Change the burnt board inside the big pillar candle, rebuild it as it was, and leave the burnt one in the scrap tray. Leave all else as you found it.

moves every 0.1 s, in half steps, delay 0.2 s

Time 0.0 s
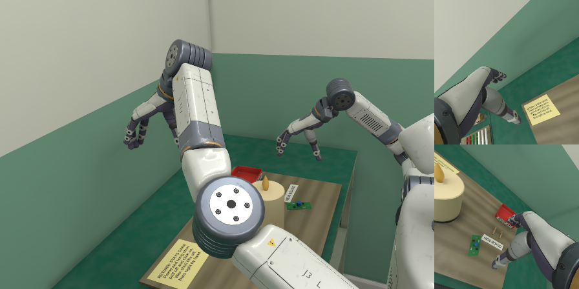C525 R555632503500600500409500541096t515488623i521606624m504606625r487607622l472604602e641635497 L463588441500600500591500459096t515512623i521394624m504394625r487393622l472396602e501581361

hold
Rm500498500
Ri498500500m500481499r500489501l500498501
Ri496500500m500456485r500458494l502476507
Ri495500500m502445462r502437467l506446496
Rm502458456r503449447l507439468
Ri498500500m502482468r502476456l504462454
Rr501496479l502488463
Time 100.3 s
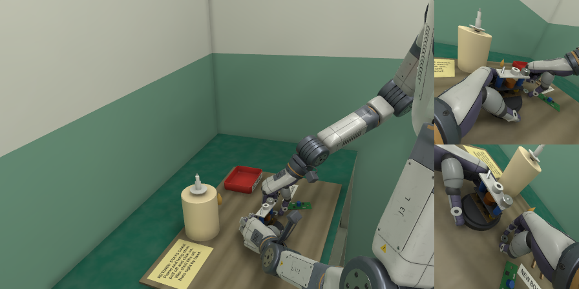C525 R534669483499600499400499503015t515526624i515568625m507544565r490542557l479540552e631594516 L527665462537550578583520448088t515508624i521407626m504401625r488398621l472407608e554607347

R503494501t500498501i499500500m499501506r500499506l500499505
R503476501t500505500i500494500r500499503l501499503
R500460500500508500500t500514499i501488499m500501499r500500499l501501500e505492508
R499456498500522500500t501517497i502486498m501500497l501501497e508502495
R498460497500536500500t500499500i500501500m500500501r500500501l500500501e510516479
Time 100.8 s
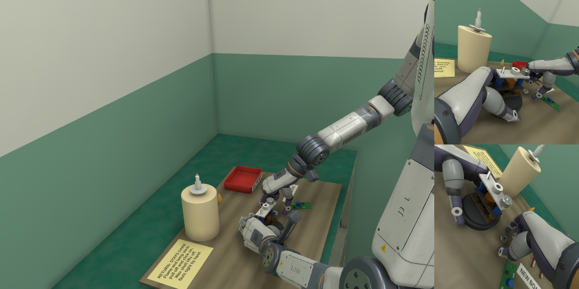C525 R535666483499600499400499504020t515522624i515572625m506543573r490540565l479539559e631593517 L527665462537550578583520448088t515508624i521407626m504401625r488398621l472407608e554607347

R499462496500540500500t499493501i499505501m500500502r500500502l500500502
R499460496500540500500t499491502i499506502l500500502
R497460495502540499500m500501502r500500501l500500501
R497462492502540499500
R495462489502542499500
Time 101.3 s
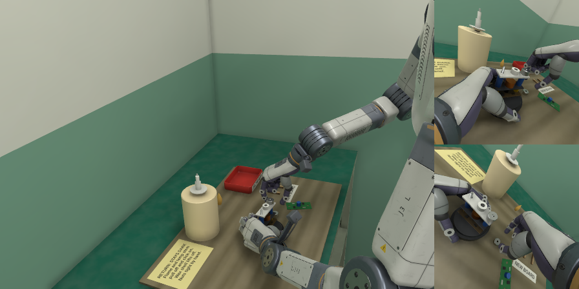C525 R534656482499600499406499533017t515524624i515570625m506543573r490541565l478539559e633597510 L527665462537550578583520448088t515508624i521407626m504401625r488398621l472407608e554607347

R496464486500542500500
R493466483500540500500
R491468479500540500500e467524453
R491472475502540499500
R489476472502540499500
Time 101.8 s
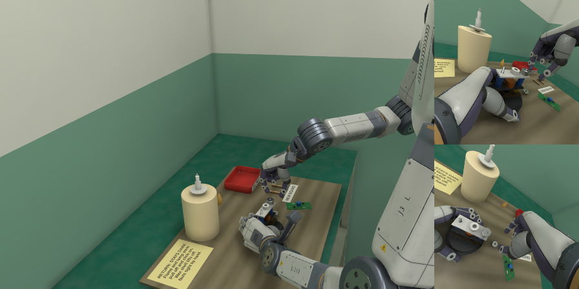C525 R533647479499600500423499563019t515523624i515570626m506544574r490540566l478539559e628604499 L527665462537550578583520448088t515508624i521407626m504401625r488398621l472407608e554607347

R488482467501538497500
R485488467499538498500
R486492468500540500500
R490496473502540499500
R494498480502540499500
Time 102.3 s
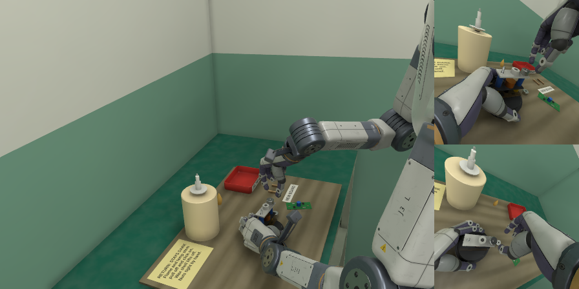C525 R530642472500600500448500586019t515523624i515570626m506544574r490540566l478539559e618609483 L527665462537550578583520448088t515508624i521407626m504401625r488398621l472407608e554607347

R496500486500532500500
R498500494500518500500
hold
hold
hold
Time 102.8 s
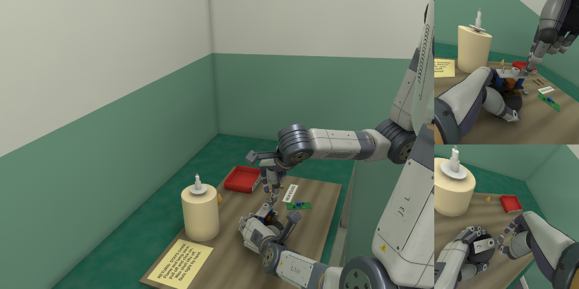C525 R529642468500600501471499596019t515523624i515570626m506544574r490540566l478539559e613610474 L527665462537550578583520448088t515508624i521407626m504401625r488398621l472407608e554607347

hold
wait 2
R498514501t500506500i500494500
R497526499500498500500e502500506
R500526500t500506500i500494500
R500516500t500505500i500494500
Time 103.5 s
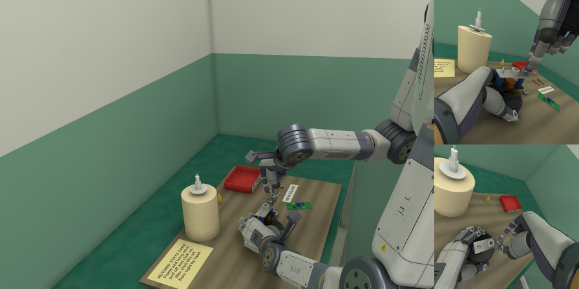C525 R529643468500600501471499596015t515526624i515567626m506544574r490540566l478539559e613610474 L527665462537550578583520448088t515508624i521407626m504401625r488398621l472407608e554607347

R500508500t500504500i500494500
Rt500499500i501493500
Rt501514496i502485495m500500498r500500499l501500499
R500502500500492500500t503528489i505472487m500500497r500500497l501500497
R500502500500454500500t505539481i508464479m500500497
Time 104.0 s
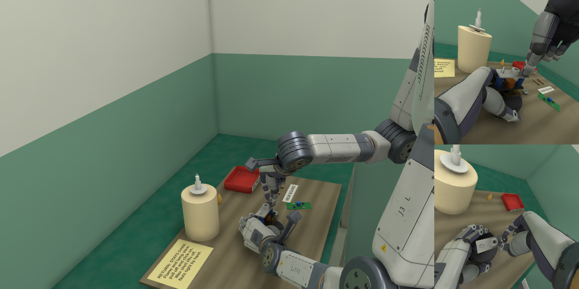C525 R529646468500600501470499596008t515529625i515562627m506544575r490540566l478539559e613610475 L527665462537550578583520448088t515508624i521407626m504401625r488398621l472407608e554607347

R500502500500412500500m500500497r500500497
R500500500500384500500t505539481i507464479m500500497r500500497l501501498e550468627
R500500500499378498500t505538482m500500497l501501498
R500500500499376498500m500500497r500500497l501501498
R500500500498384501500t505538481m500500497l500500498e512430628
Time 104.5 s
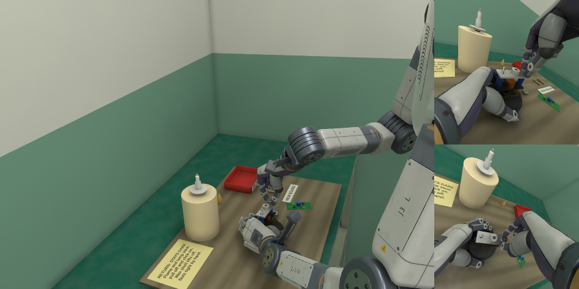C525 R529646468500600501423499563006t515532624i516560625m506544570r490540561l479540556e622605496 L527665462537550578583520448088t515507624i521407626m504401625r488398621l472407608e554607347

R500500500498424501500t505539481m500500497r500501497l500500498
R501500502498468501500
R500500500m500500497r500501498l500501498
hold
hold
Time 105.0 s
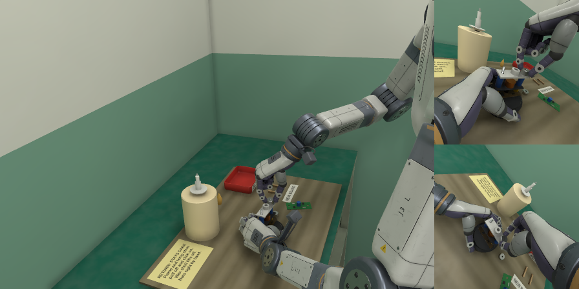C525 R529646468499600501400499503006t515531624i516560625m506544566r490541558l479540553e623596513 L527665462537550578583520448088t515507624i521407626m504401625r488398621l472407608e554607346

Rt502521493i504480492
R500498500t500501500i500499500m500500501r500500501l500499501
Rt500498500i499502500
R499496498t501496500i498504500
R500488500t501495499i499505499m500500502r500500502l500500502
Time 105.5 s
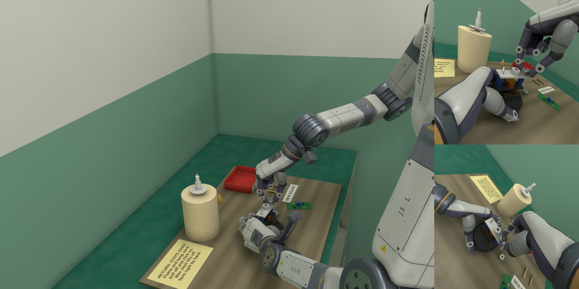C525 R529646468499600501400499504008t515530625i517561626m506544564r490541557l478540552e623596513 L527665462537550578583520448088t515507624i521407626m504401625r488398621l472407608e554607346

R500478500t500497500i499505499m500498504r500500503l500500503
R502480499t499499500i499502500m500498505r500500504
Rt500501500m500500502r500500504
Rm500500502l500500502
Rt500501500m500500502
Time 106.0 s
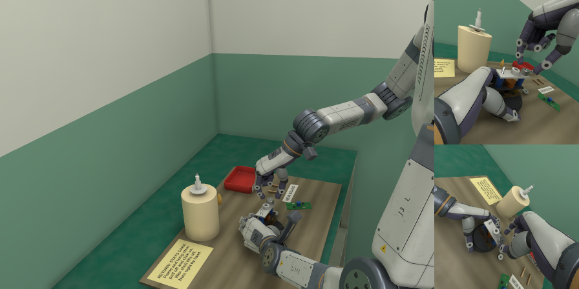C525 R529643468499600501400499504014t515526624i515567626m507543569r490541561l478540555e623595514 L527665462537550578583520448088t515507624i521407626m504401625r488398621l472407608e554607346

Rm500500502r500500502
R498500501500522500500t500504500i501493499m500501504r500499503l501499503
R498502501500564500500t500504500i501493500
R499502498500598500500t500504500e489562395
R499502498500614500500t500504500i500497500
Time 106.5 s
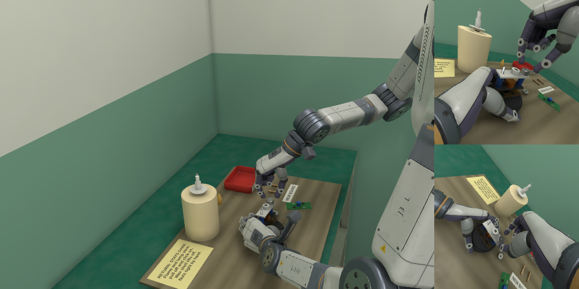C525 R529643468500600500402500520008t515529624i516562625m507543573r490540566l479539559e623599509 L527665462537550578583520448088t515507624i521407626m504401625r488398621l472407608e554607346

R497500499500618500500t500504500
R500502500500618500500t499500500i500498500e449536371
R500506500502594499500t500507498i501491497m500500499r500500499l500500499
R500516500502550499500t500501500i500499500m499500500r499500500l500500501
R500518500502492499500t501508498i501493498m500500499r500500499l500500499
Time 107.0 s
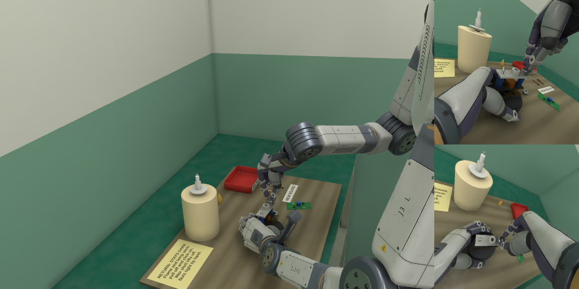C525 R529643468500600500457500590001t515534624i516557625m507544574r490540566l479539559e615610480 L527665462537550578583520448088t515507624i521407626m504401625r488398621l472407608e554607347

R502514499500434500500t502512496i502490496m500500497r500500497l501500498
R502514499502394499500t500498501i499506502m500500501r500500501l501500500e550474616
R503514501501376497500i499508502r500500501l500500501e548456638
R503514501501374497500i498510503m500500502e536438642
R503514501499376498500t499497501i498512503e518424634
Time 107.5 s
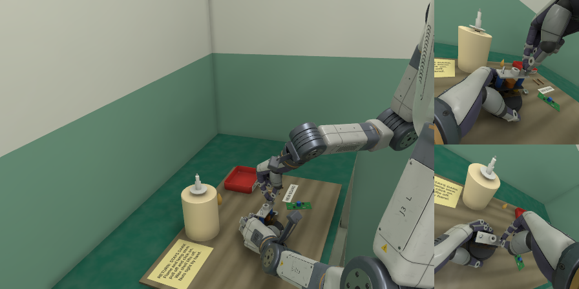C525 R528644468499600501418499558000t516536624i517552623m506544574r490540566l479539559e620605496 L527665462537550578583521448088t515507624i521407626m504401625r488398621l472407608e554607347

R503514501499376498500i498512503
R504516502499376498500i498513503
R503514505499386498500i500500501
R503514508499396498500t500497501i501496499
R500514507497404499500i501495499
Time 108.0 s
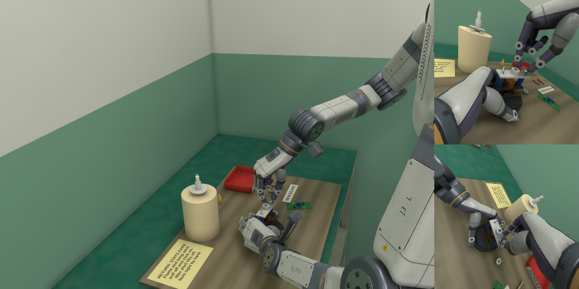C525 R529644467500600501408500461003t515536624i515564627m506544574r490540566l479539559e618585524 L527665462537550578583521448087t515507624i521407626m504401625r488398621l472407608e555607347

R500514507497410499500t499496502i500497499
R500514507498412501500
R501514504500410500500t497495502
R499514503499398498500
R499514503499386498500t496493501
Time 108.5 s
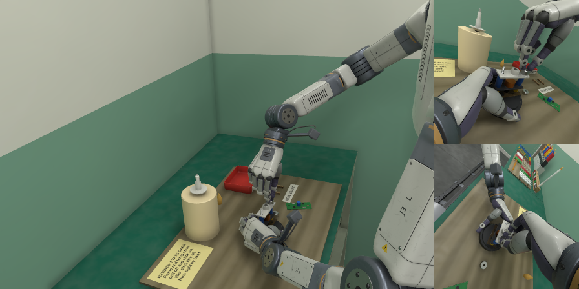C525 R529644468499600501461501408000t517538624i516559626m506544574r490540566l479539559e603573530 L527665462537550578583521448087t515507624i521407626m504401625r488397621l471407608e555607347

R499514503497378499500t495492501e403496451
R498514501497376499500e398492440
R498514501499376498500t495492502e400488432
R498514501500376500500t495491502i500499500e407488427
R498514501500374500500t494491502e413478430
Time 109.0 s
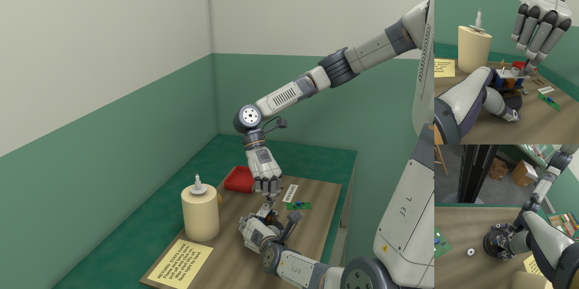C525 R529644468500600500556500417000t517537624i516559626m506544574r490540566l479539559e581571518 L527665462537550578583520448087t515507624i521407626m504401625r488397621l471407608e555607347

R498512501499380498500t494490502e424476435
R498504501501418497500i500499499
R497494499501462497500t494489502
R497494499
Rt502501499
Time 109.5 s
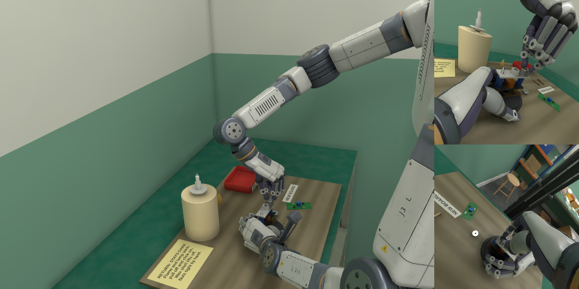C525 R529644468500600500598500480006t512530626i516558625m506544574r490540566l479539559e567566507 L527665462537550578583520448087t515507624i521407626m504401625r488397621l471407608e555607347

Rt504506499
R500498500t504507499i500501501
hold
R500500500498520501500
R500502500498564501500
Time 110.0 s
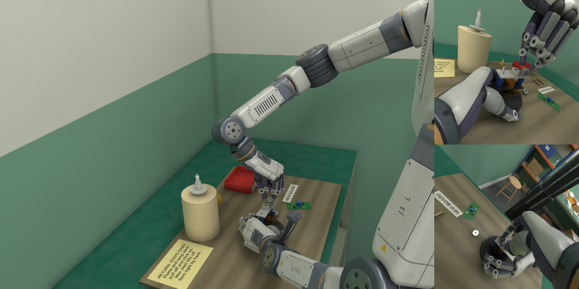C525 R529643468501600500598499481002t514534625i516559626m506544574r490540566l479539559e566565507 L527665462537550578583520448088t515507624i521407626m504401625r488397621l472407608e554607347

R501502502500602500500
R501500504500620500500e573516564
R501500502500622500500
R501500502498622501500
R500500500498624501500e599508564
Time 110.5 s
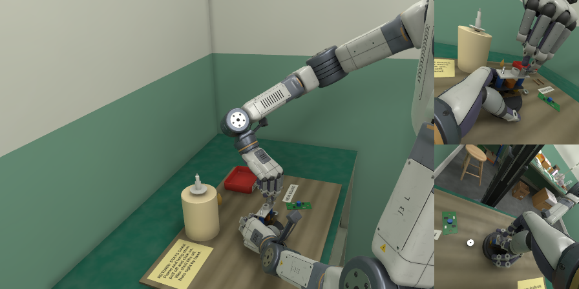C525 R529643468500600500557500418002t514535625i516559626m506544574r490540566l479539559e580569519 L527665462537550578583520447088t515507624i521407626m504401625r488397621l472407608e554607347

R500500500498624501500
R500498500498620501500
R502500499498608501500
R501498497499598503500e574522514
R501500494499596503500e584560486
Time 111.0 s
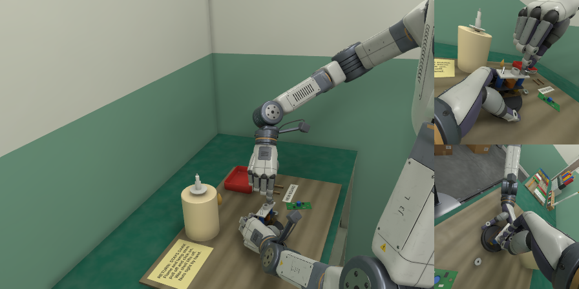C525 R529643468501600500461500408002t514535625i516559626m506544574r490540566l479539559e601570531 L527665462537550578583520448088t515507624i521407626m504401625r488397621l472407608e554607347

R499500496498598501500e595596455
R500500500500602500500e588604433
R501500502501612502500
R499500503503620501500
R498500501501624502500
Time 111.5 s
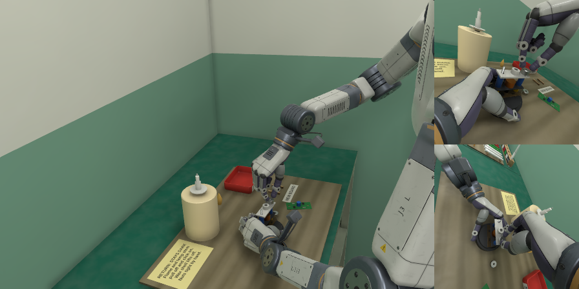C525 R529643468500600500405500468002t514535625i516559626m506544574r490540566l479539559e621589521 L527665462537550578583520448088t515507624i521407626m504401625r488398621l472407608e554607346

R497500499503624501500
R498500501503624501500e483572358
R500500500502624499500e459552364
R500502500502624499500e441534374
R501504497502606499500
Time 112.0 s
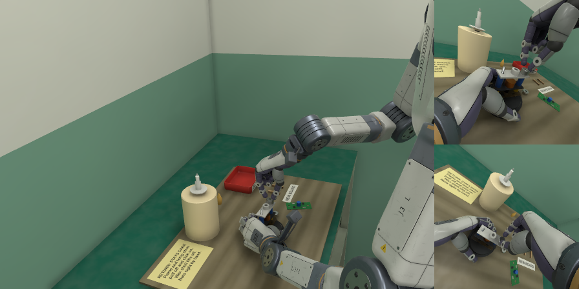C525 R529643468499600499424500565002t514535625i516559626m506544574r490540566l479539559e622608490 L527665462537550578583520447088t515507624i521407626m504401625r488398621l472407608e554607347

R501512497502564499500
R502518499501508497500
R501514502501444497500
R503510501501400497500t501501500
R504510502502380499500i500499499
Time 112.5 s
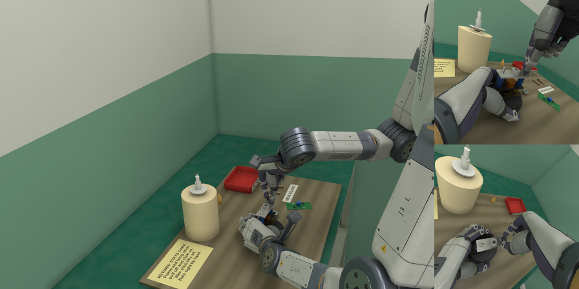C525 R528645468499600500451500587003t514534625i516559626m506544574r490540566l479539559e617610479 L527665462537550578583520448087t515507624i521407626m504401625r488397621l472407608e554607347

R503510501502374499500t500502499
R503508501502374499500t498502499
R502508503499374498500t497503499
R502508503499376498500t497502499
R502508506500382500500t498507498i501493498m500500499r500500499l500500499
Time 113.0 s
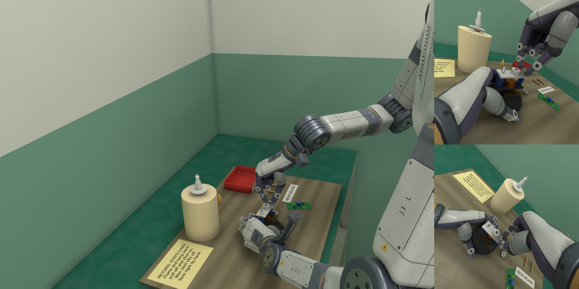C525 R529645467500600501400500503002t518534624i516560625m506544574r490540566l479539559e624598510 L527665462537550578583520448087t515507624i521407626m504401625r488397621l472407608e554607347

R500506507500394500500m500500498r500500498l500501498
R498506508498402501500m500500497r500500497
R497508509499404498500m500500497l501501498
R496508508500404500500r500501498
R494506506500402500500
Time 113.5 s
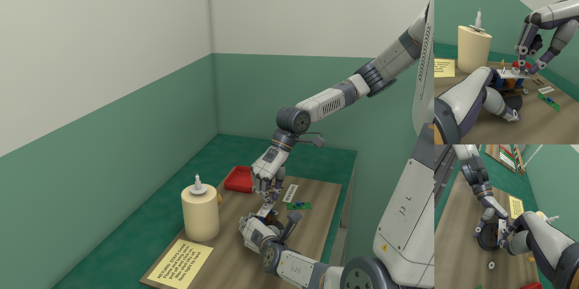C525 R529645467500600501434500425000t520535624i516558625m507544571r490540563l479540557e611579528 L527665462537550578583520448087t515506625i521407626m504401625r488397621l472407608e555607347

R495506503498392501500
R495506503497382499500
R494508502497374499500
R493506500498374501500
R493506497500374500500m500500499
